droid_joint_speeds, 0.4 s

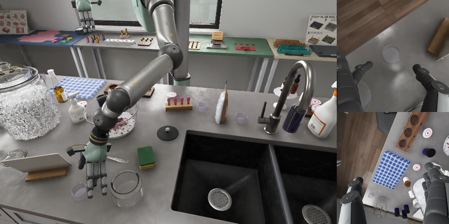R joints 130 18 -104 117 -71 33 100, 410 -30 1296, 0 0 -100, 0 100 0, 126, tips 0 -75 145, 23 74 147, 0 74 147, -23 74 147. L joints 5 62 6 58 -52 -18 152, 509 750 992, 49 17 -86, 33 -94 0, 87, tips 0 53 145, 23 -99 132, 0 -51 147, -23 -101 130. Torso joints 931. Base. Camera 346 1244 1597, -23 -75 -62, -95 31 -3

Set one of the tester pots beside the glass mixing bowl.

[0.00, 0.00, 0.00, 0.01, 0.00, 0.00, 0.00, 0.00, 0.000, 0.000, 0.000, 0.000, 0.000, 0.000, 0.000, 0.000, 0.000, 0.000, 0.000, 0.000, 0.68, -0.22, -0.42, -0.77, 0.18, 0.06, -0.53, 0.40, 0.000, -0.011, 0.000, 0.000, 0.000, 0.002, 0.000, 0.014, 0.000, 0.000, 0.000, 0.000, 0.000, 0.000, 0.000, 0.000]
